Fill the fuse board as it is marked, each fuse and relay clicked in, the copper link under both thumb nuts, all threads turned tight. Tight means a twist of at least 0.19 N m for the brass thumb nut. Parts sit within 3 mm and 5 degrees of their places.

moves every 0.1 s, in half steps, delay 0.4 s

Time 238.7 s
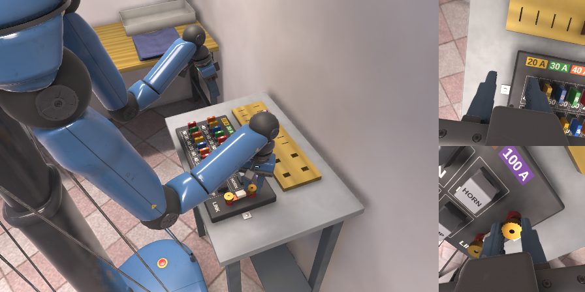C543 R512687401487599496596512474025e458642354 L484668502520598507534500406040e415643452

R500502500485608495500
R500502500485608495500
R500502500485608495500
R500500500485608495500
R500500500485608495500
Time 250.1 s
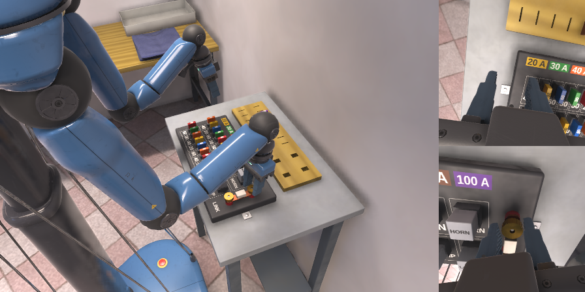C543 R512687401487599496568506426032e458642354 L484668502520598507534500406040e415643452

R498500498515392505500
R498498498513392506500
R500498500513392504500
R500500500515392503500
R500500500515392505500
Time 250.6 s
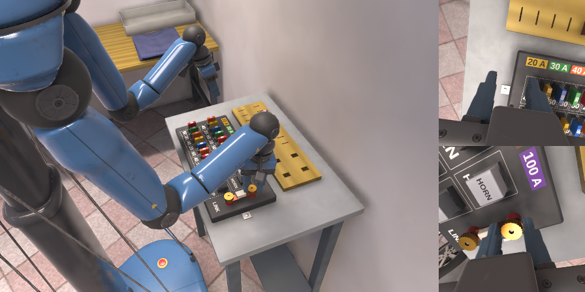C543 R512688401487599496597514521032e458642355 L484668502520598507534500406040e415643452

R500500500513392506500
R500500500513400506500
R500500500509438502500
R500498500502480500490
R500500500500498500500
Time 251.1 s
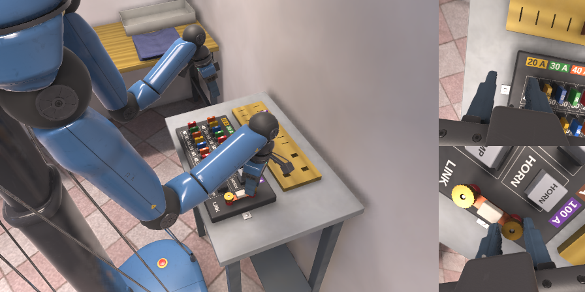C543 R512687401487599496530508595032e458642354 L484668502520598507534500406040e415643452

R500500500
hold
hold
R500500500500500500494
hold
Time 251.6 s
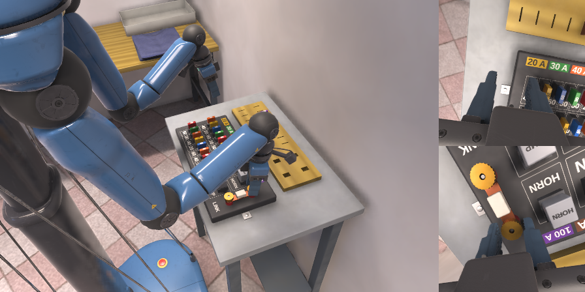C543 R512688401487599495492504600032e458642354 L484668502520598507534500406040e415643452

hold
R500500500493546497500
R500500500489592496500
R500498500485606495500
R500498500483606495500
R500498500483608497500
R500498500485608497500
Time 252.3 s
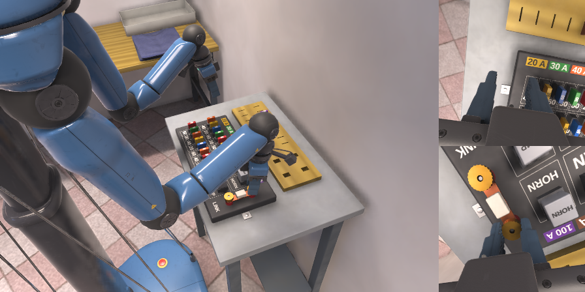C543 R512688401487599495497504600025e458642354 L484668502520598507534500406040e415643452

R500498500485608497500
R500498500485608495500
R500498500485608495500
R500498500485608495500
R500498500487608494500
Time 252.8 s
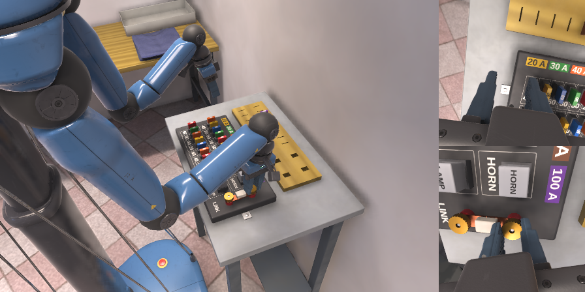C543 R512688401487599496588513545025e457642354 L484668502520598507534500406040e415643452

R500498500487608494500
R500500500485608495500
R500500500485608495500
R500500500484608493500
R500500500484608493500
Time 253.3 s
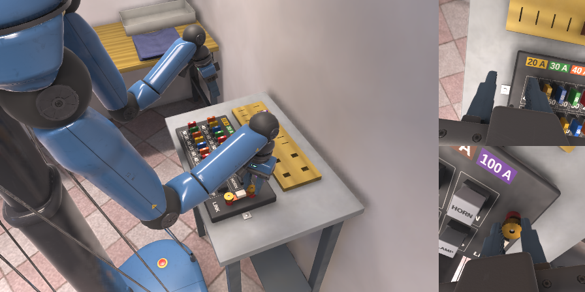C543 R512688401487599495589509455025e458642354 L484668502520598507534500406040e415643452

R500500500485608495500
R500498500485610495500
R500498500485608495500
R500498500485608495500
R500498500483608495500
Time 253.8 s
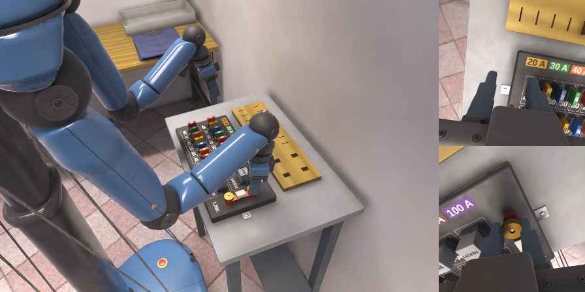C543 R512688401487599496496495400025e458642354 L484668502520598507534500406040e415643452

R500498500483608497500
R500498500485608497500
R500498500487608494500
R500498500485608495500
R500498500487602494500
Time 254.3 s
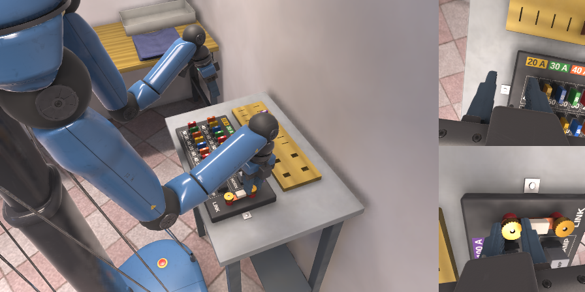C543 R512688401488599496412487454025e457642354 L484668502520598507534500406040e415643452

R500498500491562496500
R500498500498520498500
hold
hold
hold
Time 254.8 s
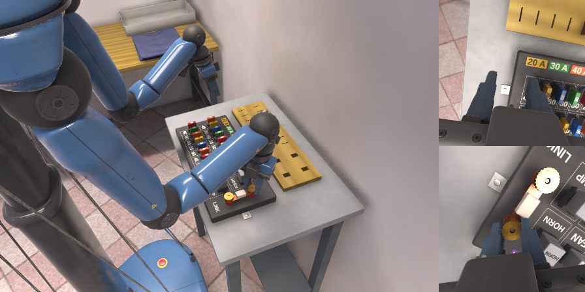C543 R512688401487599496415491552025e458642354 L484668502520598507534500406040e415643452

hold
hold
hold
R500496500500500500510
R500496500500500500507
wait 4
R500502500502478502500
R500502500507438503500
R500500500511410504500
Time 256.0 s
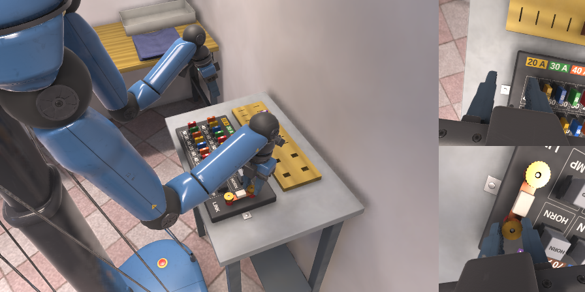C543 R512687401487599496420492559032e458642354 L484668502520598507534500406040e415643452

R498500500513400506500
R498500500513400506500
R500500498513400506500
R500498498513400506500
R500498500513400504500
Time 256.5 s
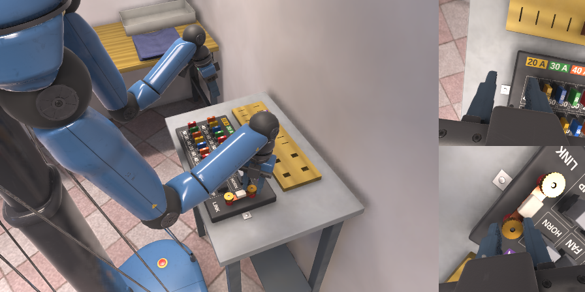C543 R512687401487599495403488522032e458642355 L484668502520598507534500406040e415643452

R500500500513400504500
R500500500513400506500
R500500500513400506500
R500498500513400506500
R500500500513400506500
